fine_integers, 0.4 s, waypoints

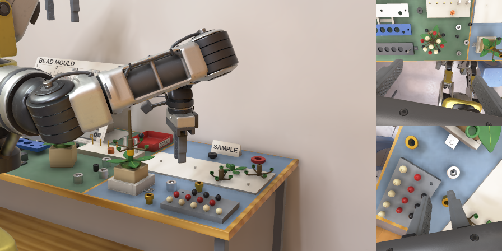R 463 -120 103, 1 0 -100, 52 85 1, 26. L 400 280 442, 0 0 -100, 0 -100 0, 110. Base. Camera -400 -930 527, 71 65 -28, 67 -74 0
46265,-12019,10293,8510,30199,85,2561,39978,27961,44210,31412,-8,10,11000,0,0,0

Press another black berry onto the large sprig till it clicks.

46291,-17007,4195,8514,30196,48,2561,39979,27976,44187,31417,-5,9,11000,7,14,2
